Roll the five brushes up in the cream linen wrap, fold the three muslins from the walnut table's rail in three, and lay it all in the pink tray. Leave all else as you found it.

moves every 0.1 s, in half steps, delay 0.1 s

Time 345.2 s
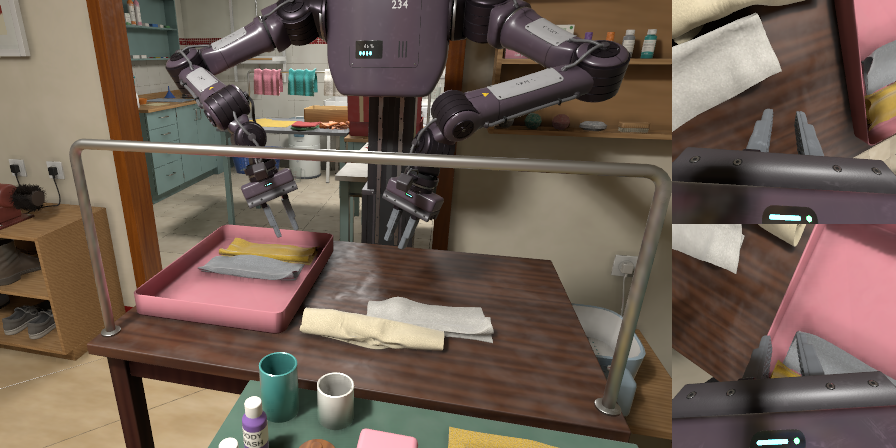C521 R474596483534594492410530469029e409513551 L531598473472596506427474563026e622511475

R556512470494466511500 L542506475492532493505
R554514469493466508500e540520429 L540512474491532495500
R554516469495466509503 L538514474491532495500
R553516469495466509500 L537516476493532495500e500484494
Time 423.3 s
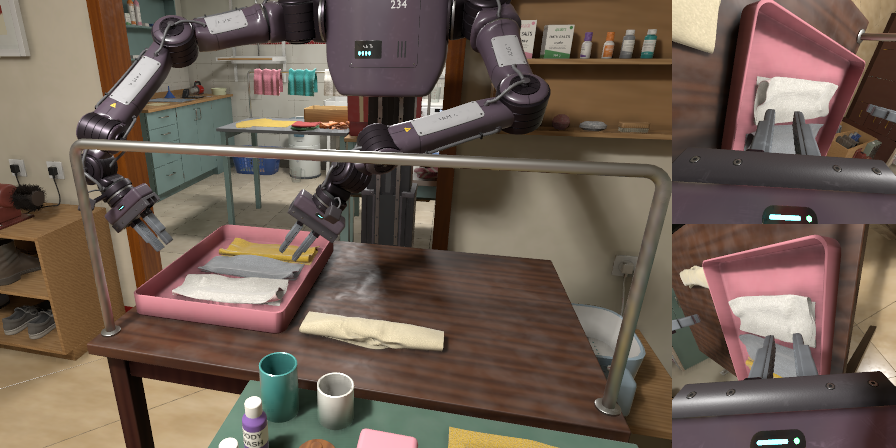C521 R405602481561578487424563518021e407496537 L473602468441581502419441502021e587526473

R556470483491484514500 L550476493500500494500e529476485
R571464477487480517515 L563472492499502491506e537474488
R581462473487476518500 L571468488500502489500e542472490
R583462472487472518506 L574466490500502489505e544470491
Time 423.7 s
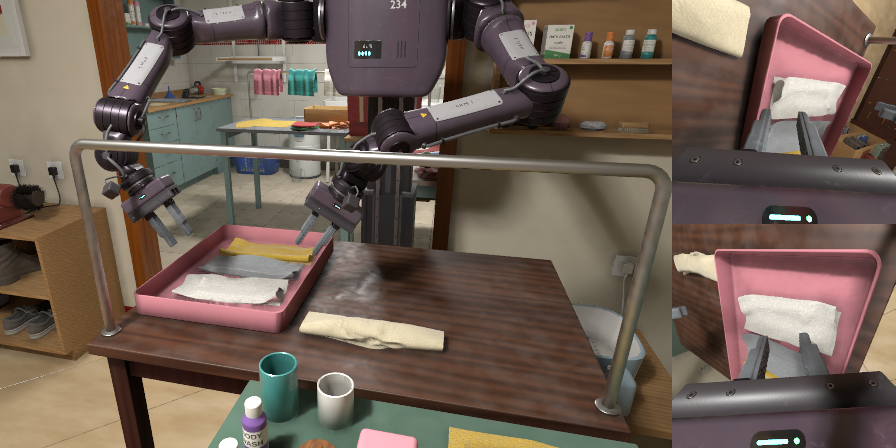C521 R418596476554583488416554502036e404489542 L485596466446584502416446503031e595521471

R582466471487470518500 L577466489498504489500e544466491
R580472470487470518505 L577466489498504489504
R580478470489470517500 L577468489498502489500
R577484471490470515505 L577470489496502488505
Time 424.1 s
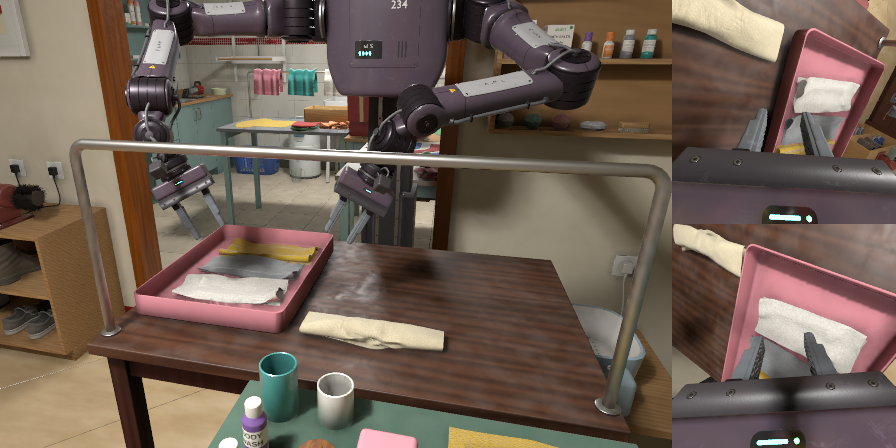C521 R436589469544590491412541477047e404485541 L501589463453588502412453505040e606514470

R575486471492468516500 L578474487496504488500
R575490471492466514506 L580476487493504489505
R576492469492468514500 L581478488492504488500e550466510
R575490471492468514505 L581480488492504488505
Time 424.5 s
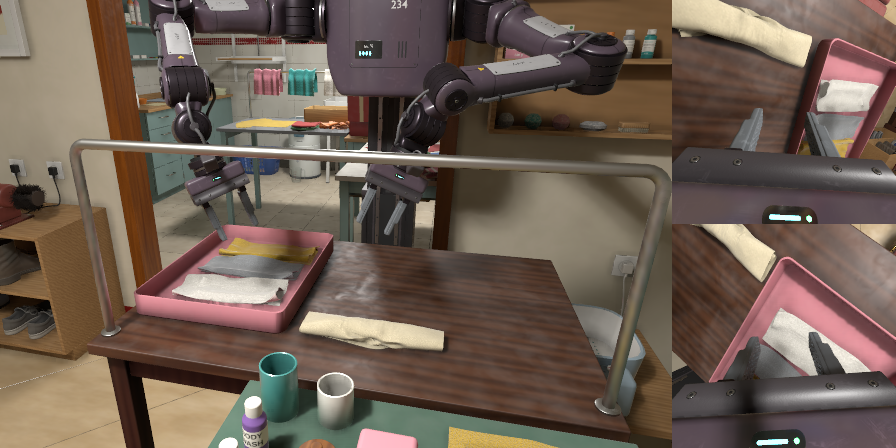C521 R452587462535594495416528453058e408483530 L519583460461592499408461509050e617508471

R575488471492466516500 L581482488491504490500
R575490471492468516505e550486429 L581482488491504490505
R576492469492468514500e555486429 L583482489491504490500
R576492469492468514505e562490432 L581482488489506489505
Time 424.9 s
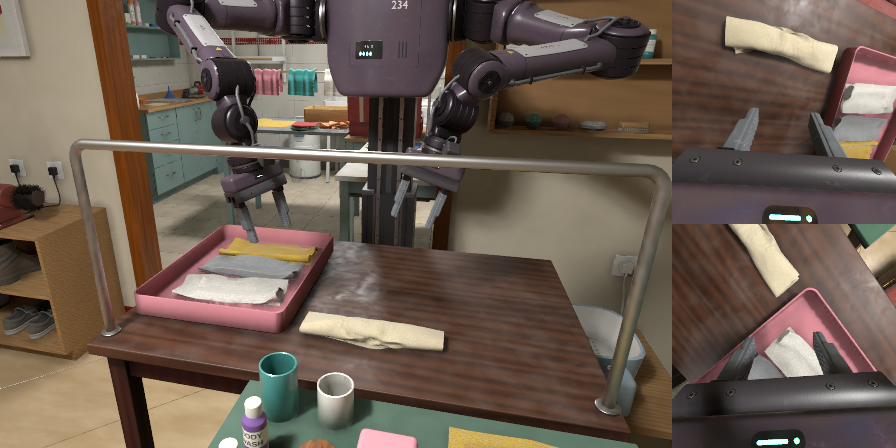C521 R469585455524597497428516432068e417481516 L537579457468595493406469514060e629501476

R577492467493468512500e570494434 L581482488489506489500
R580494464494468511505e575494437 L581482488491504490506
R584496463496470511500e588498437 L580482487491504490500
R588496465496472509505e597498442 L580482487490504488505
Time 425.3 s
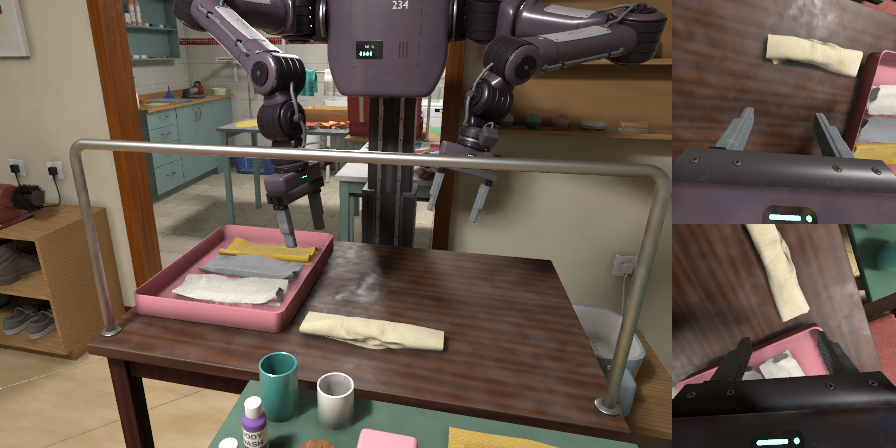C521 R487584447516599497447506416078e432478502 L555575453475596487405478520071e640495485

R591498464496472509500e603502449 L580482487490504488500
R585498462496472509504 L577482489489504489503
R576498469500476506500 L566482491490504492500
R560498476498480506500 L552484492492504493500
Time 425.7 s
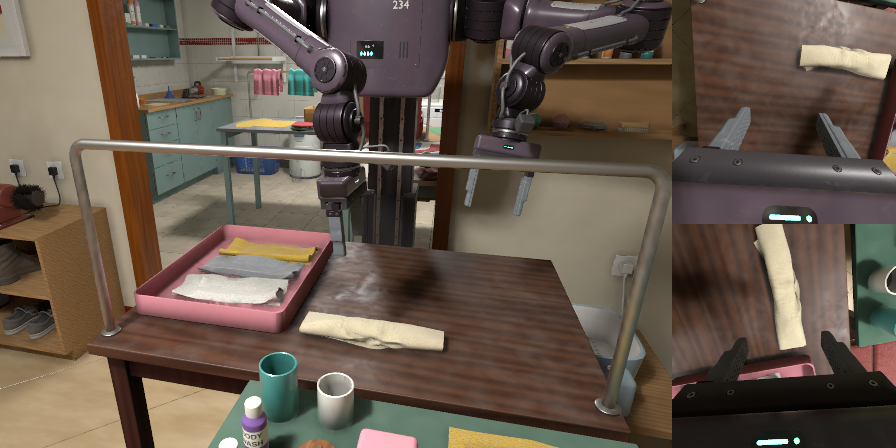C521 R507584438509600498466501406087e454479490 L573572450482596480404488524079e649490495

R541500481499486504500 L536490494496502494500
R526498488499490502500 L522492498498500495500
R512498496 L511496500
L501498503
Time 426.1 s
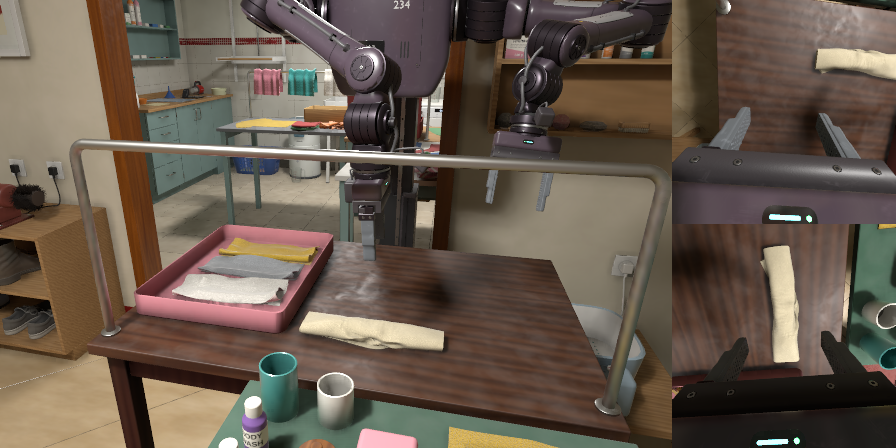C521 R516584434507600499476500403087e468480487 L581570449486596477404492526079e653487501

hold
L499498504
hold
hold
R497498503
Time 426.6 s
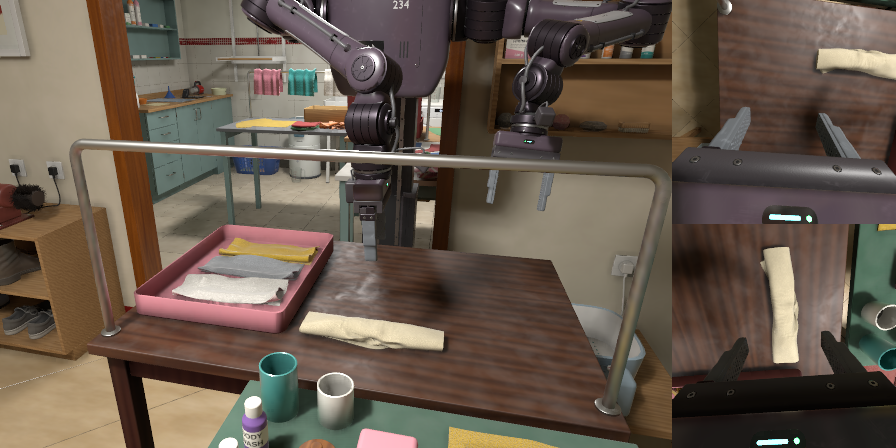C521 R516584434507600499475500403087e468480487 L581570449486596477404492526079e653487502

R492500503 L497498503
L494498504
hold
hold
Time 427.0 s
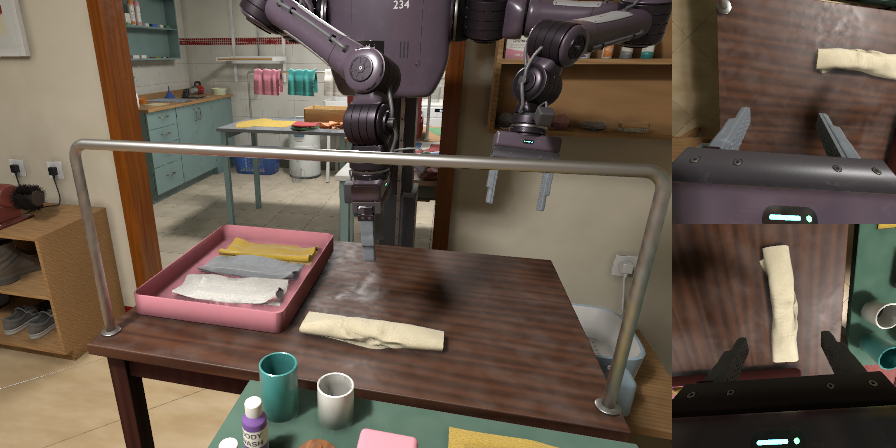C521 R515584434507600499475500403087e468480487 L581570449486596477404492526079e653487501

hold
L501500503
R499506504e506508500 L499508502e501508498
R499520504e509522499 L499520502e501522498
R499536504e509536499 L497532501e500532496
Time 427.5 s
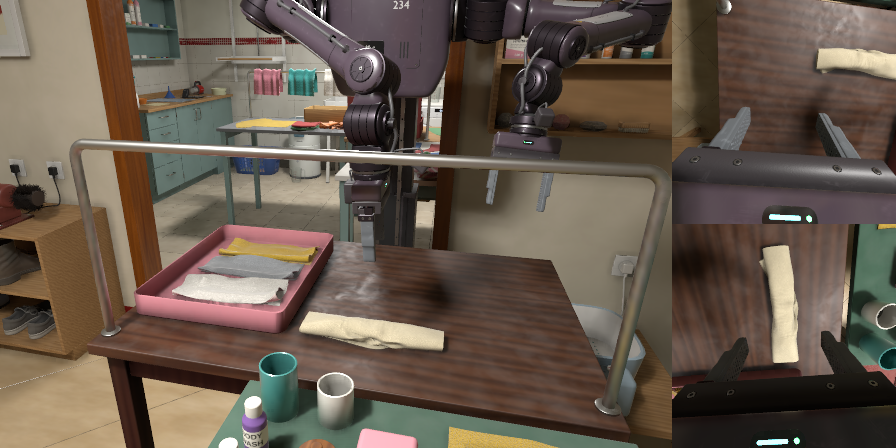C521 R515585434507600499475500403087e468481487 L581571449486596477404492526079e653488501

R497546501e509546499 L497546503e500538496
R497540501e506544500 L497538501e498536495
R499536504e504542500 L499536502e501538498
R498532506e504538500 L499532504e501540498
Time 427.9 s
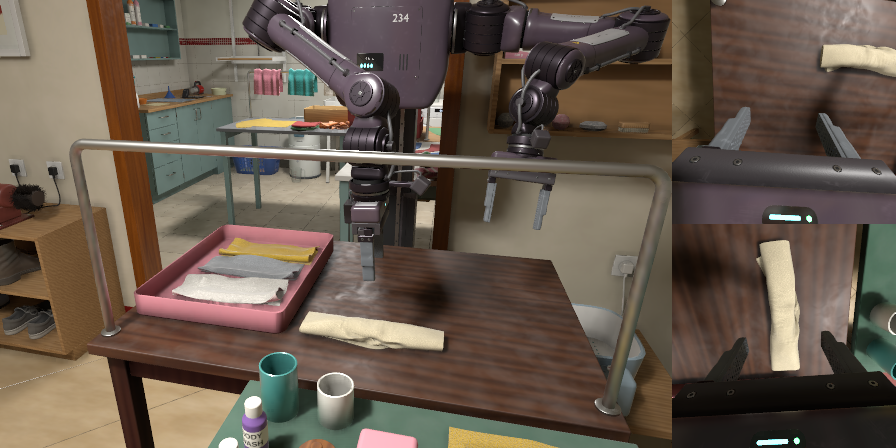C521 R515594434507600499475500403087e469489487 L581580449486596477404492526079e652495501

R499536504e506540500 L498536506e499538497
R497534501e506540500 L499534502e499536497
R499532504e504538500 L499532502e499536497
R499532504e504538500 L499532502e499536497
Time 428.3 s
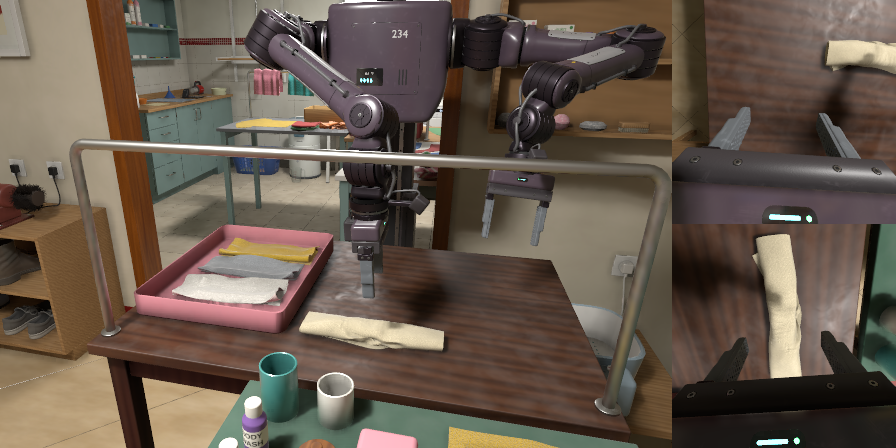C521 R515602434507600499475500403087e468498487 L581588449486596477404492526079e653504501

R499532504e506538500 L499532504e499536497
R497528503e506534500 L499528504e501534498
R499528504e506532500 L499528504e501532498
R499528502e506532500 L497528501e500530496
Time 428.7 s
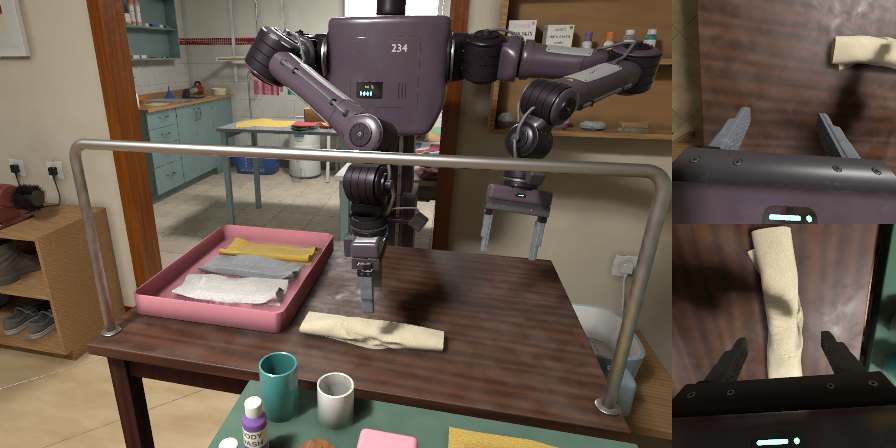C521 R515610434507600499475500403087e468505487 L581595449486596477404492526079e653511501

R499520502e502530501 L497520501e501532498
hold
hold
hold
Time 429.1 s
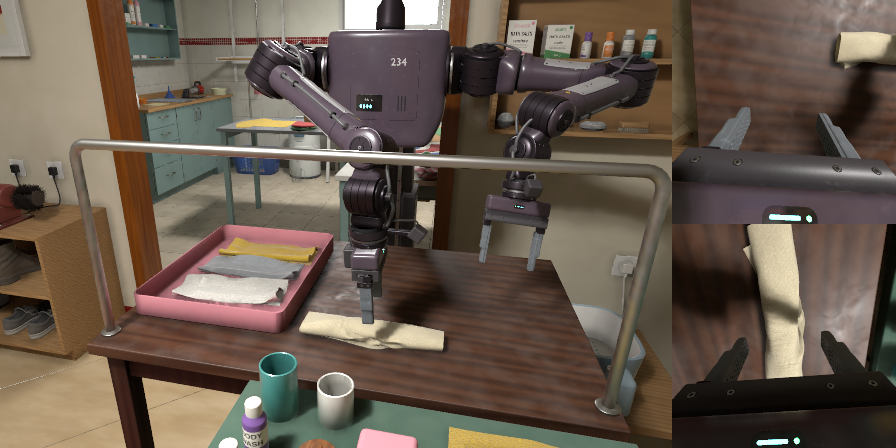C521 R515614434507600499475500403087e468510487 L581600449486596477404492526079e653517501

hold
hold
R499508502
R499516504
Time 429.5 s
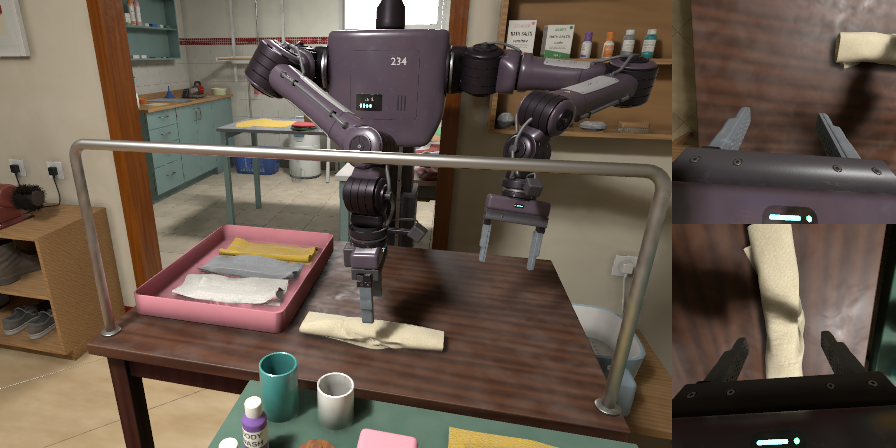C521 R515614434507600498475500403087e468510487 L581600449486596477404492526079e653517501

R499526504
R497532501
R498538499
R500538500
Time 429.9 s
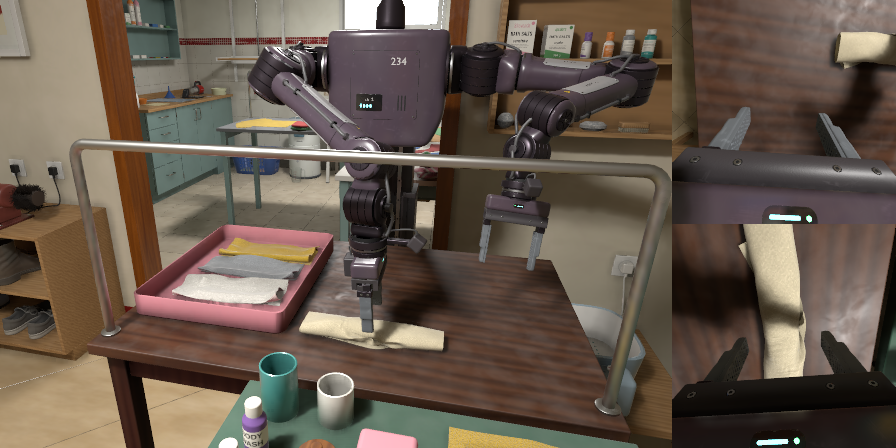C521 R515619433507600499475500403087e469514487 L581600449486596477404492526079e653517501

R499534502
R497528501
R497520501
R499512504e505522504
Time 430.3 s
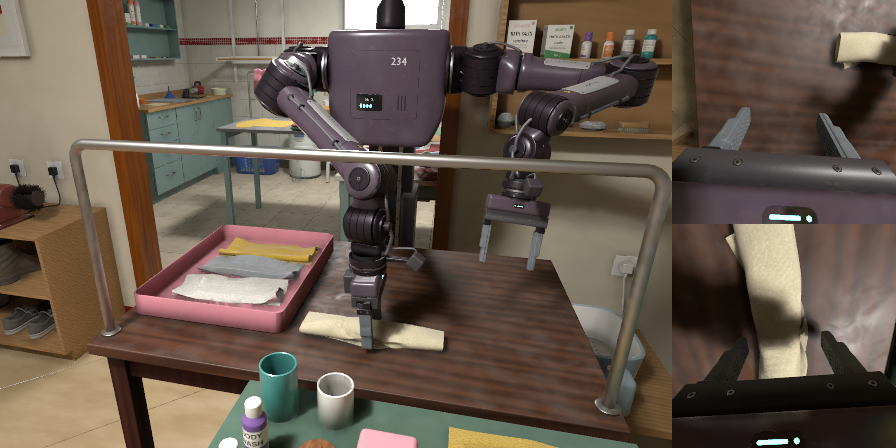C521 R515627433507600499475500403087e472519487 L581600449486596477404492526079e653517501

R499506504
hold
hold
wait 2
R499500504
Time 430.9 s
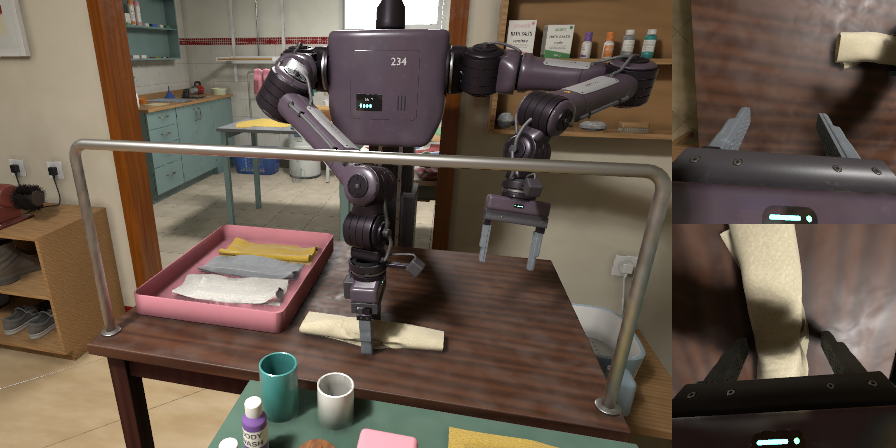C521 R515629433507600499475500403087e473522487 L581600449486596477404492526079e653517501

R499502504
hold
R499500502
R499500502498500499493
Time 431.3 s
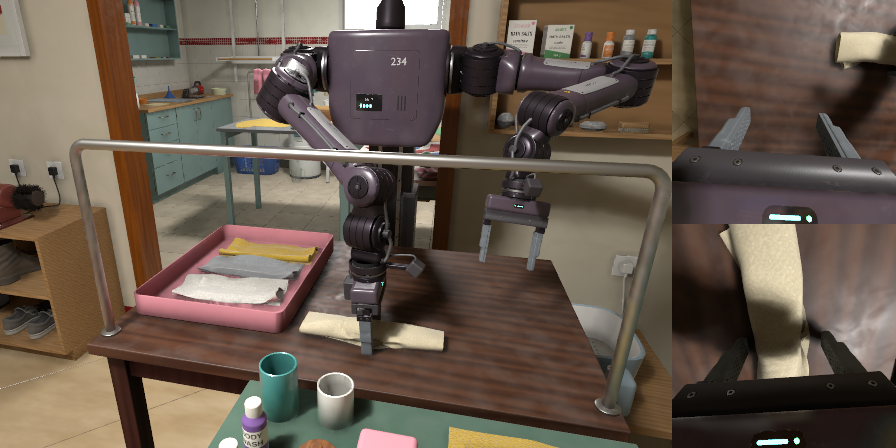C521 R515630433507600499475500403087e473522488 L581600449486596477404492526079e653517501

hold
R497500503
hold
hold
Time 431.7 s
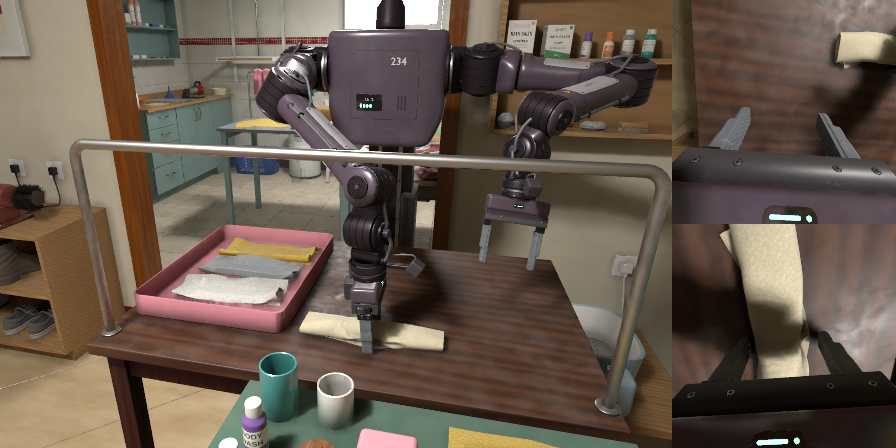C521 R515630433507600498475500403080e472522488 L581600449486596477404492526079e653517501

hold
R497502501499500502493
hold
R499502502500498500493 L499498502
hold
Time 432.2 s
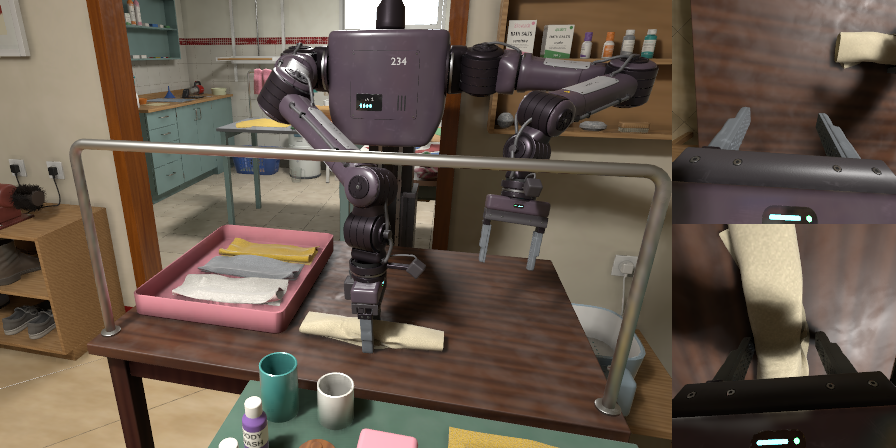C521 R515630433506600498475500403073e473523488 L581600449486596477404492526079e653517501

R499502504498500499493
hold
R498500499500500500493
hold
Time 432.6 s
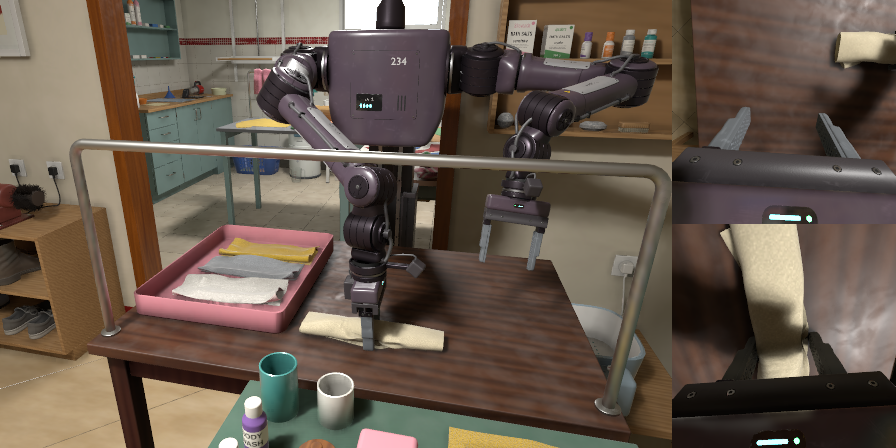C521 R515630433506600498476500403060e473522488 L581600449486596477404492526079e653517501

R499502502498500499497
hold
R499502504500500500493
hold
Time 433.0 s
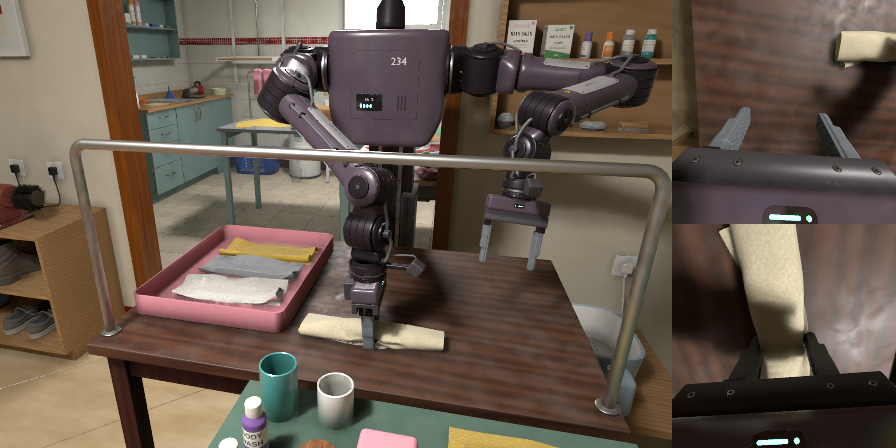C521 R515630433506600498476500403050e473523488 L581600449486596477404492526079e653517501

R498502499498500499493
hold
hold
hold
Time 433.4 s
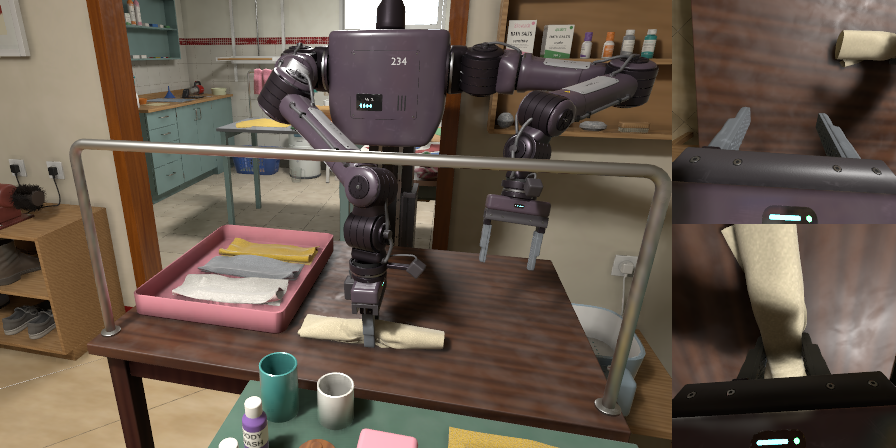C521 R515630433506600498476500403037e473523488 L581600449486596477404492526079e653517501

R497502501500500500493
hold
R499504504498500499497
hold
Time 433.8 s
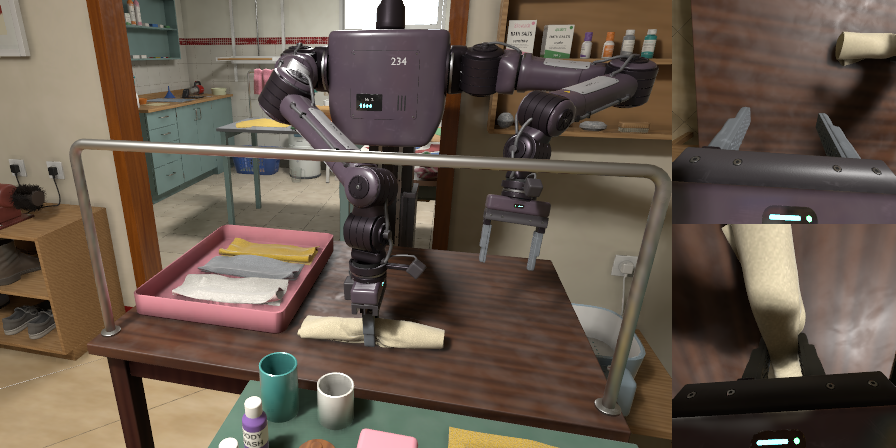C521 R515630433506600499476500403030e473523488 L581600449486596477404492526079e653517501

R499502504500500500493
hold
hold
R497502501
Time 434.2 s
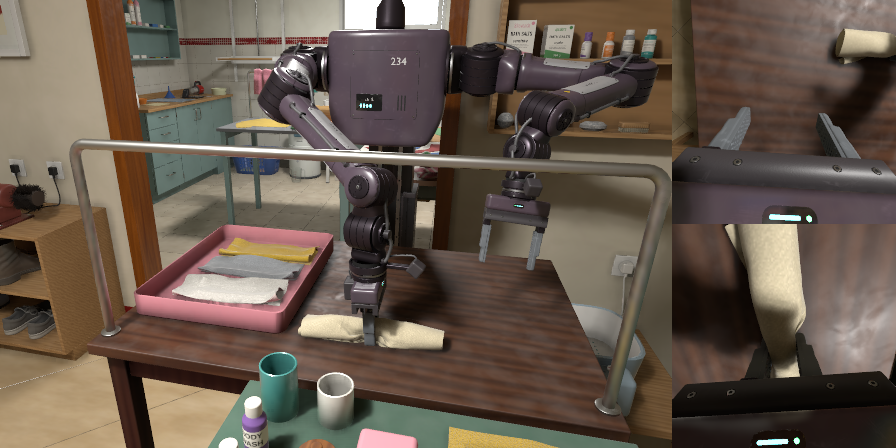C521 R515630433506600498476500403026e473523488 L581600449486596477404492526079e653517501

R497502501500500500493
R497502501500500500504
hold
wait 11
R499498502498500499500
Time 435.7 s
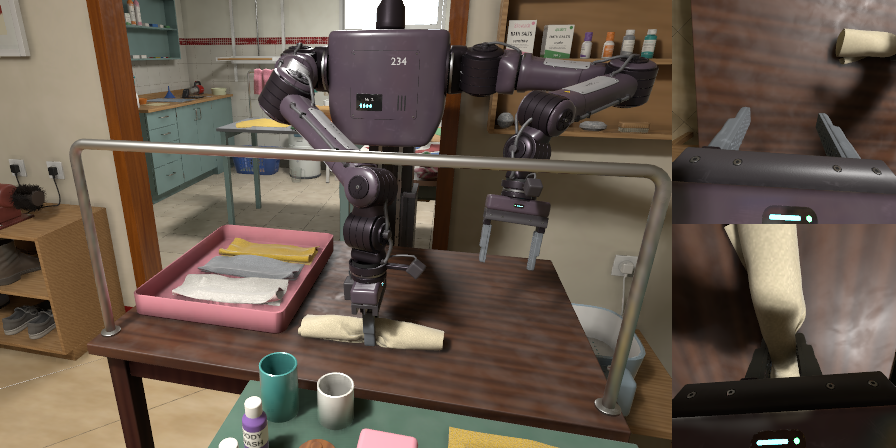C521 R515630432506600499476500403026e473523488 L581600449486596477404492526079e653517501

R499490504
R497480503
R499472504497500501500
R499470508497498501504
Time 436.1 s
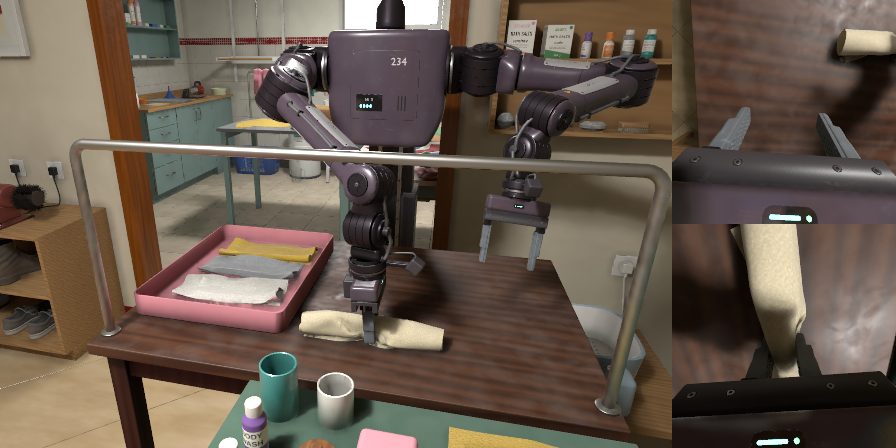C521 R515628432507600497475499403024e472521487 L581600449486596477404492526079e653517501

R498468506496500500504
R497466507496500500500
R497466507496500500500
R497468507493500502500
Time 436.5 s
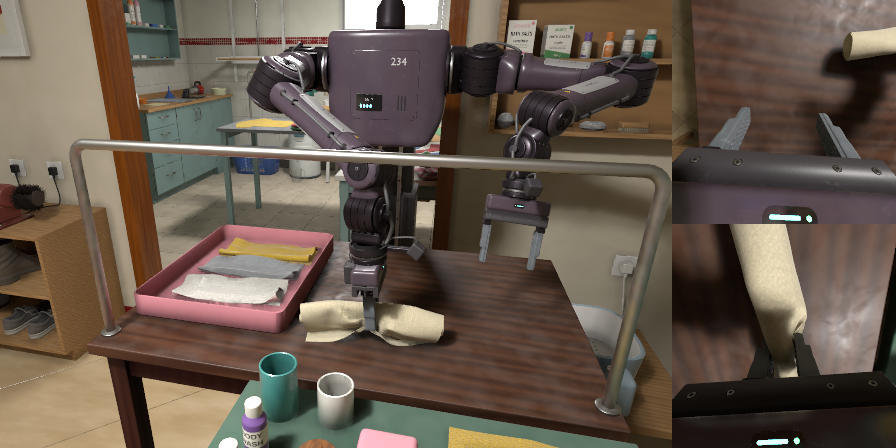C521 R515621433506600495476496403022e468516487 L581600449486596477404492526079e653517501

R496468509493500502500
R496468511493500502500
R496468509493500502500
R496470511493500502500
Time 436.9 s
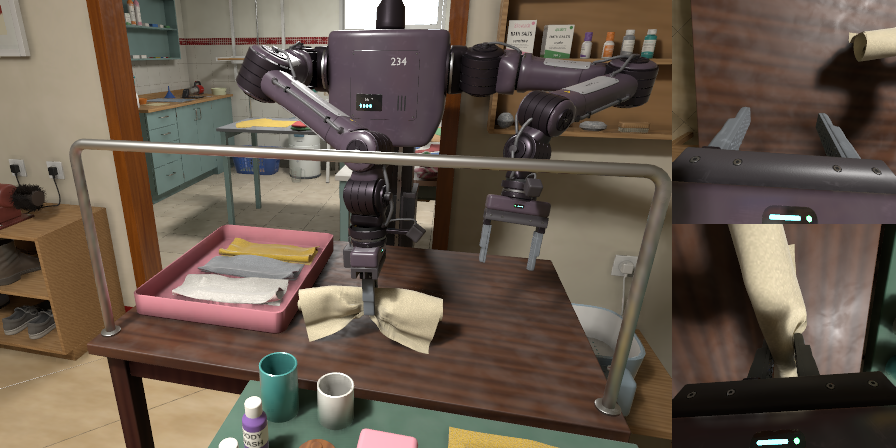C521 R514615434505599489476491403022e463512488 L581600449486596477404492526079e653517501

R496472518495500502500
R496472522496500500500e488480504
R495472524496498500500e483478506
R493476525497498501500e487480506
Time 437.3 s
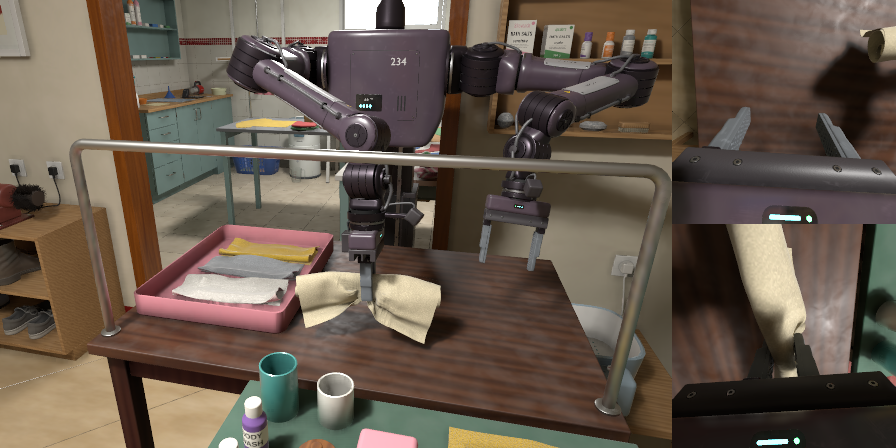C521 R513608436503599483476485404022e458507489 L581600449486596477404492526079e653517501

R492478527497500501500e487484506
R490478526
R488476519496500500500
R490480515
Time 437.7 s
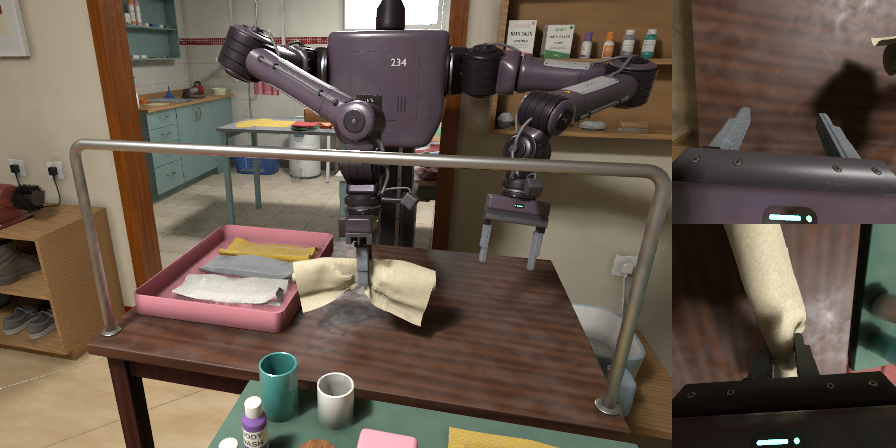C521 R511603440502598481476482405022e454502491 L581600449486596477404492526079e653517501

R491482514497500501500
R494486511
R496492509
R496494505498500499500
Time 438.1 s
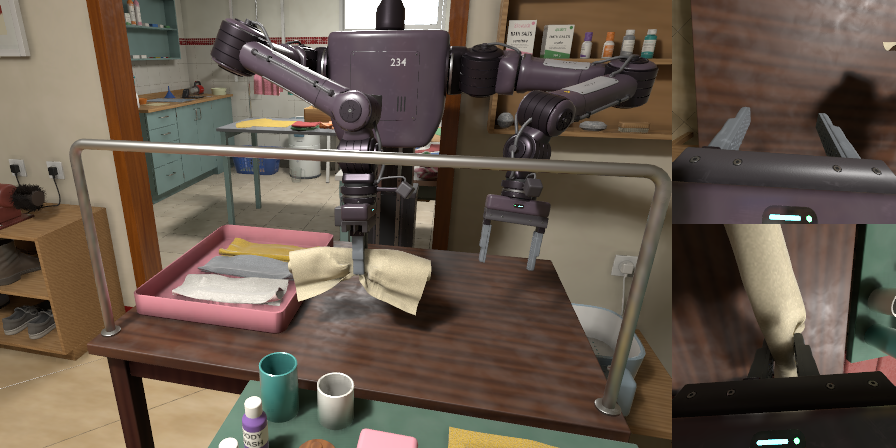C521 R510600443502598478476479405022e451500493 L581600449486596477404492526079e653517501

R497496503
hold
hold
hold
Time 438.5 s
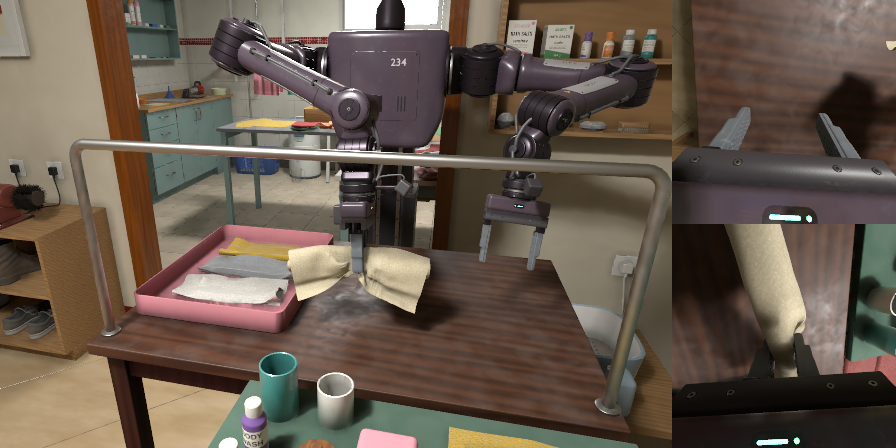C521 R509599443502597478476479405022e450500493 L581600449486596477404492526079e653517501

hold
hold
hold
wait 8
R499498502500500500504
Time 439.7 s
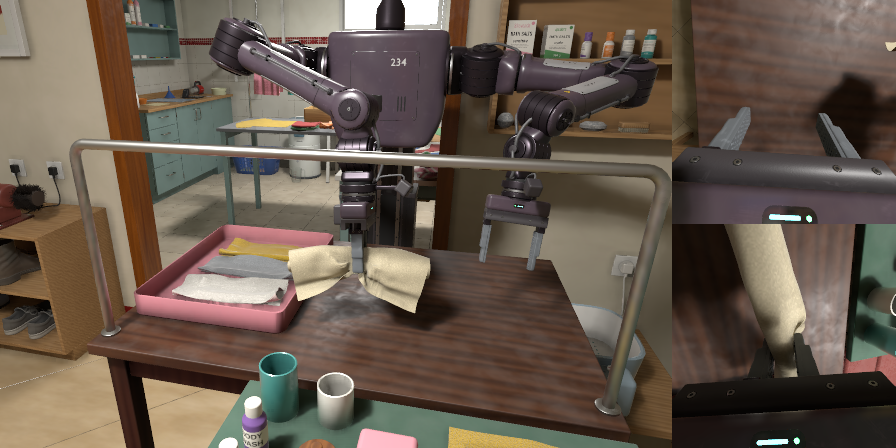C521 R509599443502597478476479405022e450500493 L581600449486596477404492526079e653517501

hold
R499498504
hold
hold
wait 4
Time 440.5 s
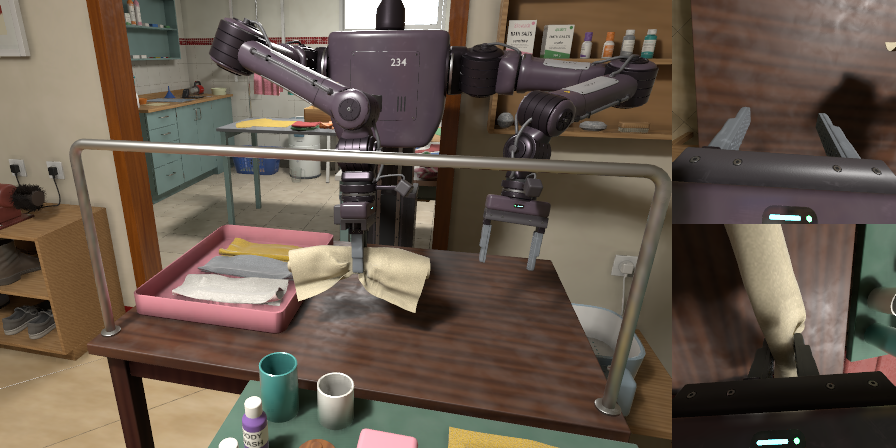C521 R509599443502598478476479405022e450500493 L581600449486596477404492526079e653517501

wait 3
R497490507
R495480513497502501500
R490474520
R487476529
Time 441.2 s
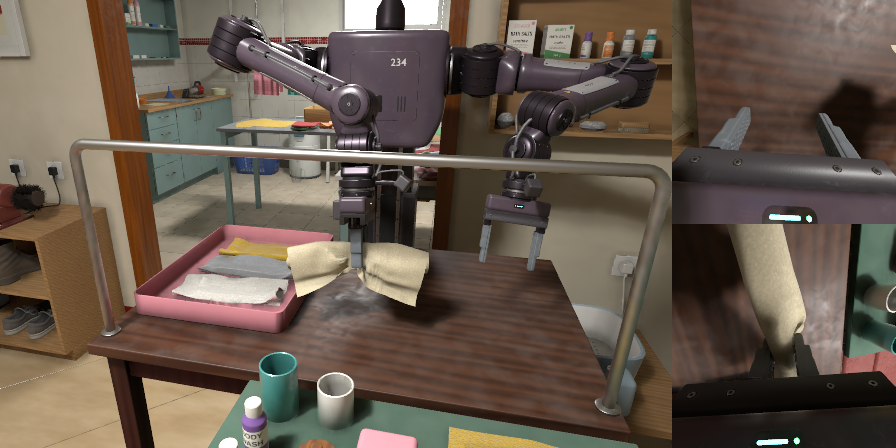C521 R509597445501597477476478406022e449498493 L581600449486596477404492526079e653517501

R477478532500502500500
R469480531
R465488532497502501500
R461494530
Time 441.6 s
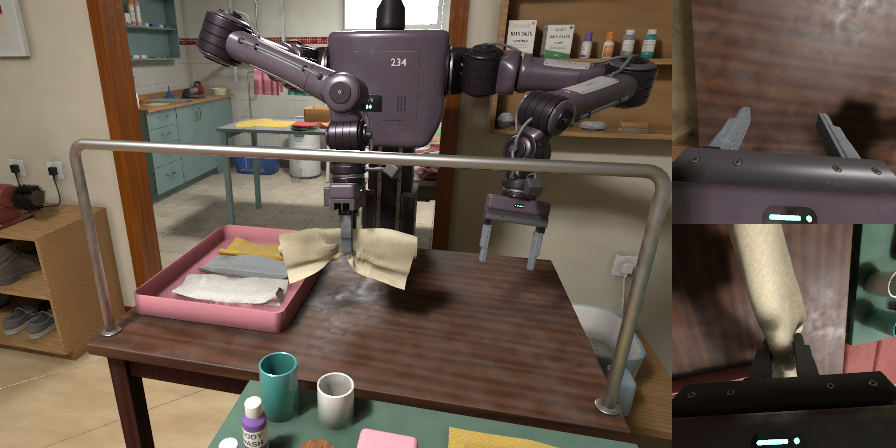C521 R504592451501597476475477406022e443495497 L581600449486596477404492526079e653517501

R458496531e463490524
R456496532500502500500
R458498533
R459498536500500500500
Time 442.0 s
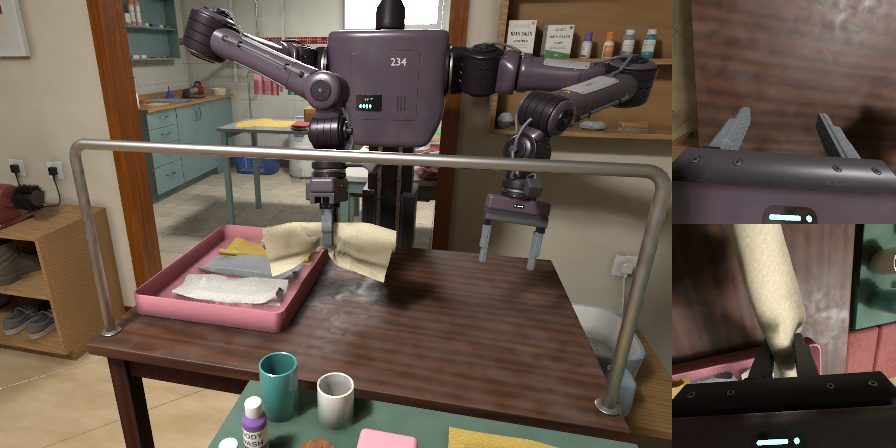C521 R494592457500597475473476407022e434494503 L581600449486596477404492526079e653517501

R458498538500500500500
R458498538500502500500
R459498536
R457498535499500502500e467496537
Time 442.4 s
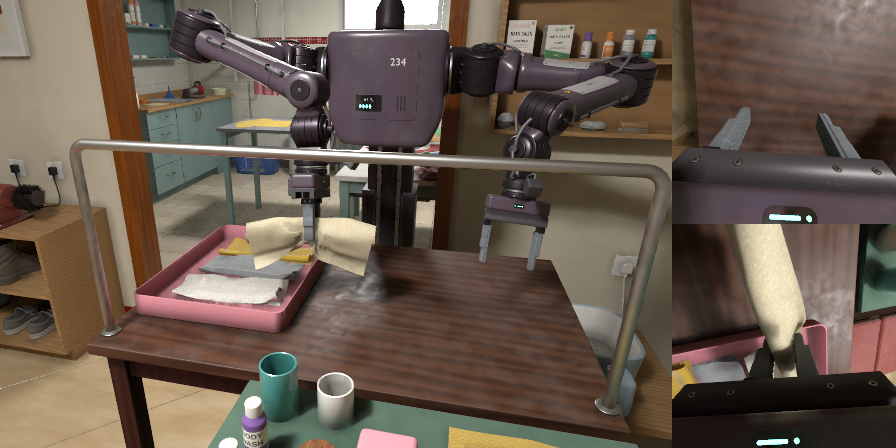C521 R485591464500596474472475407022e425494510 L581600449486596477404492526079e653517501

R457498535e469498537
R458498533500502500500e465502542
R456500532e466506545
R455500530e467508547
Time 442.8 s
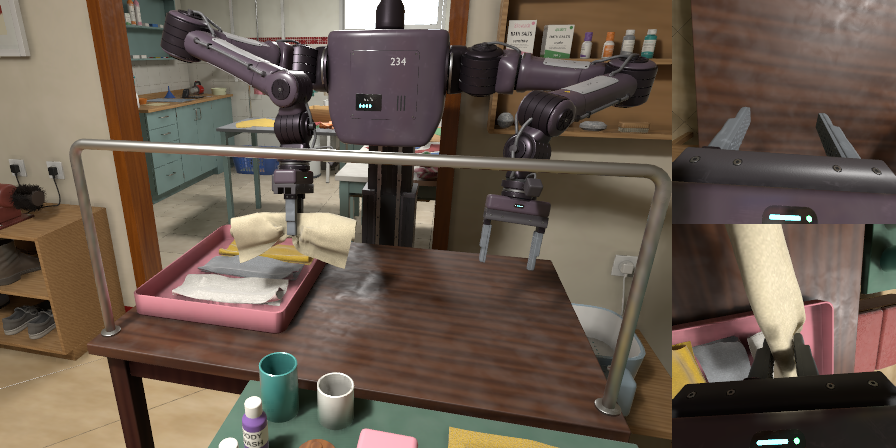C521 R476591471499596473472474408022e417494519 L581600449486596477404492526079e653517501

R455502528500502500500e469510548
R454502525497502501500e469510553
R454502525e473512554
R455504528500502500500
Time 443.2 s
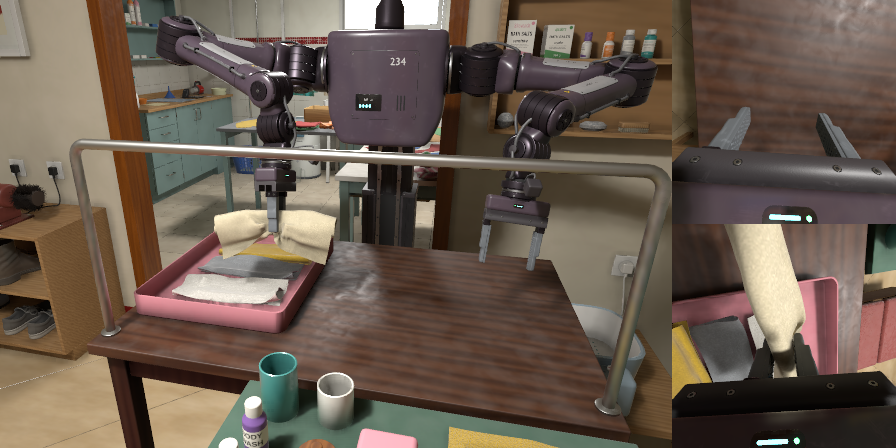C521 R466592476499596472471473408022e410496531 L581600449486596477404492526079e653517501

R457504529
R455502528e477534560
R454502525499502502500
R455508528
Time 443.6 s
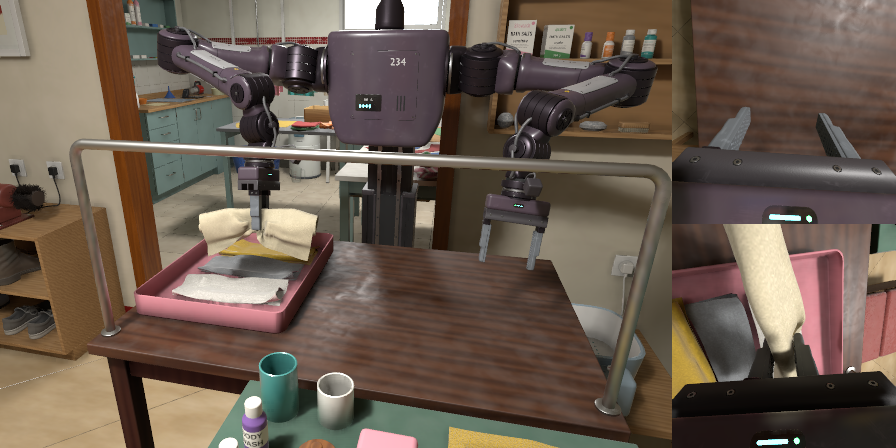C521 R456593481499596472470472409022e404501545 L581600449486596477404492526079e653517501

R460510528500502500500
R463512524497502501500
R470518518
R477522515500500500500
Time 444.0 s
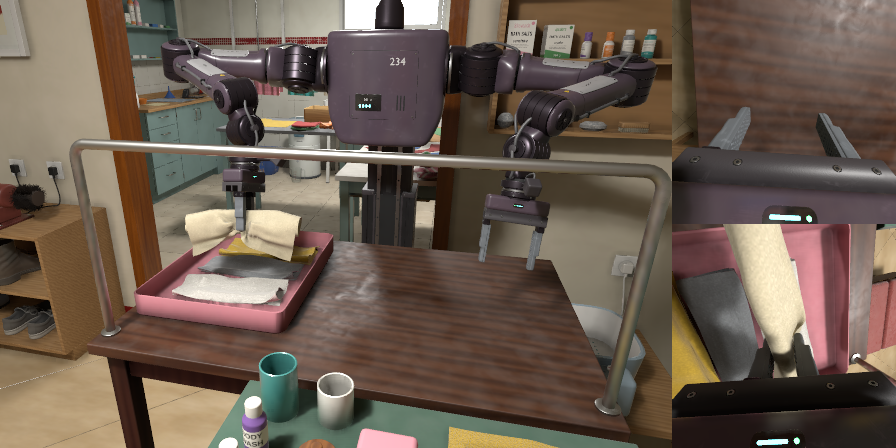C521 R447595486497595470469471410022e401507559 L580600449486596477404492526079e653517501

R485518511
R493512508499500502500
R496506505
hold
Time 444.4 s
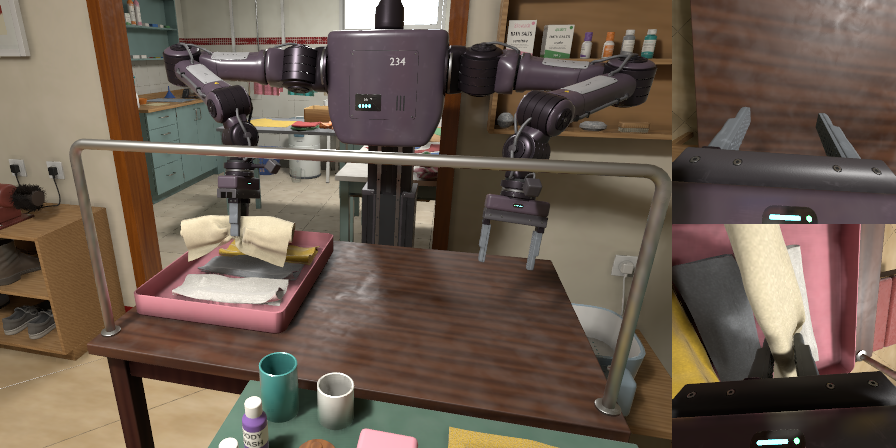C521 R444599488497595470469471410022e401510564 L580600449486596477404492526079e653517501

hold
R502498501498500499500
hold
hold
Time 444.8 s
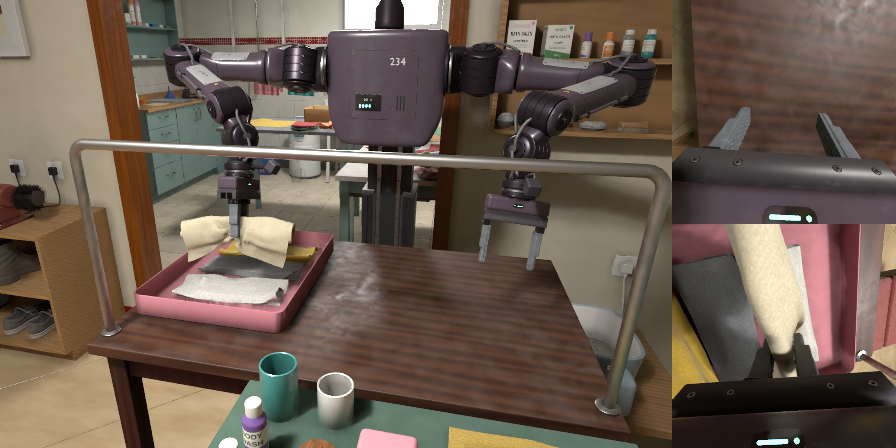C521 R444600488497595470469470410022e401510564 L580600449486596477404492526079e653517501

hold
hold
R502498501
R503498499
hold
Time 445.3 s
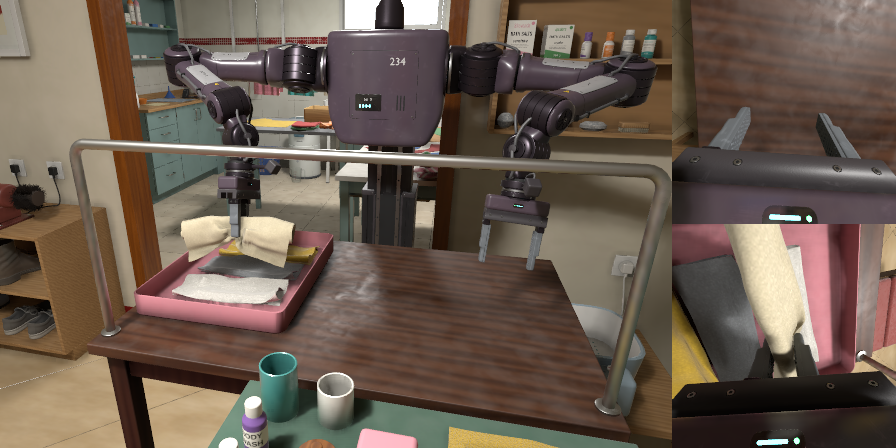C521 R444600488497595470469470410022e401510564 L580600449486596477404492526079e653517501

hold
hold
hold
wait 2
R500504500
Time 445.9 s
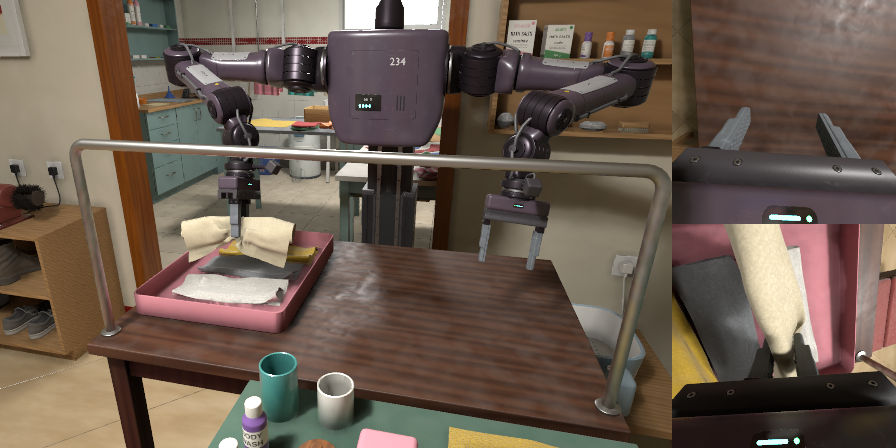C521 R444600488497595470469470410022e401510564 L580600449486596477404492526079e653517501

R499510497
R498518495
R498524493500502500500e499510485
R498528493e498514482
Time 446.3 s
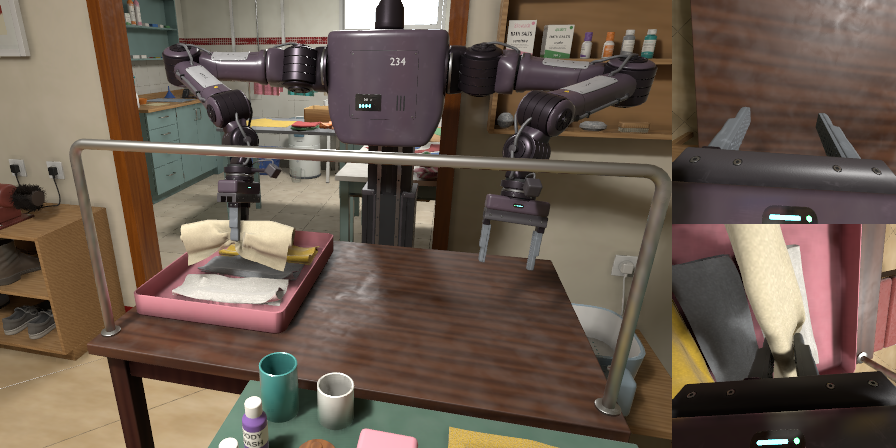C521 R444602487497595470469470410022e401510562 L580600449486596477404492526079e653517501

R497528490497502501500
R497524486
R496524483
R495522479497500501500
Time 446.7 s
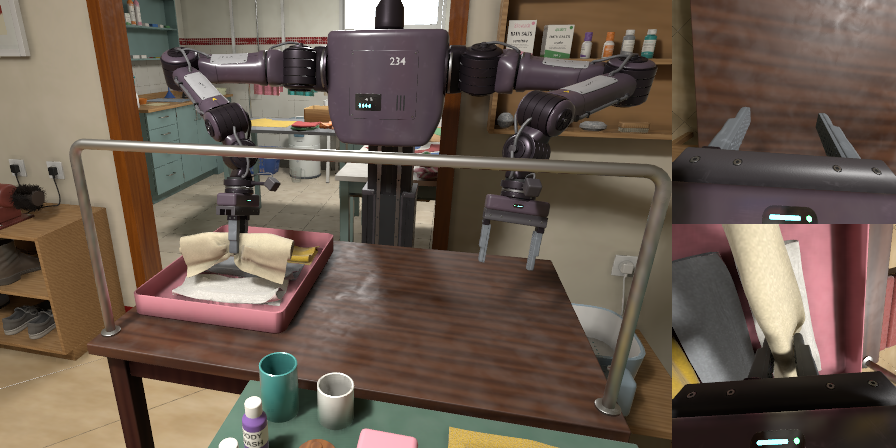C521 R443609484496595469468469410022e401512558 L580600449486596477404492526079e653517501

R494520476
R494516476497500501500
R495512474
R494510472
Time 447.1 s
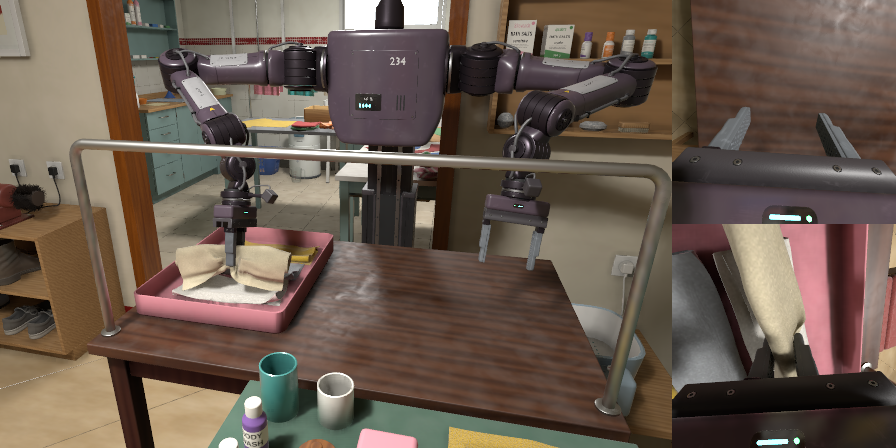C521 R442614479495595468468468411022e402513553 L580600449486596477404492526079e653517501

R492510469498500499500
R492508469496500500500
R492506471
R492506471
